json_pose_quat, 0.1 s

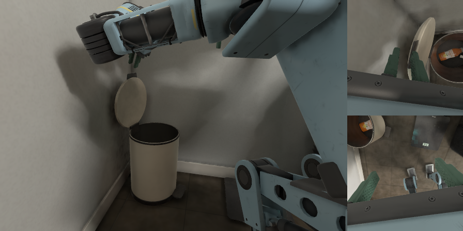R 491 88 755, 0 0 -100, 0 -100 0, 110. L 688 468 665, 54 23 -81, -49 -70 -52, 22. Camera -207 456 729, 92 -19 -34, -19 -98 5
{"right": {"position": [0.491, 0.088, 0.755], "rotation": [0.002, -1.000, 0.000, 0.000], "gripper": 0.110}, "left": {"position": [0.688, 0.468, 0.665], "rotation": [0.208, -0.895, 0.324, -0.227], "gripper": 0.022}}

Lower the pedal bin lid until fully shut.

{"left": {"position": [0.689, 0.469, 0.644], "rotation": [0.208, -0.895, 0.324, -0.226], "gripper": 0.023}}
